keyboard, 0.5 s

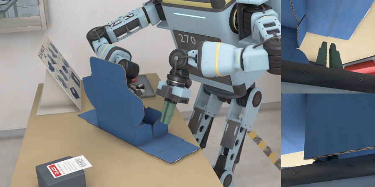R -153 665 1453, -38 86 -34, 65 -1 -76, 2. L 55 574 1221, -30 92 -23, 65 2 -76, 7. Base. Camera 1487, -2 36 93, 100 5 0

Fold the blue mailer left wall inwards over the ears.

R> k3 l2 x2 L> d53 f54 s71 i3 j3 x7
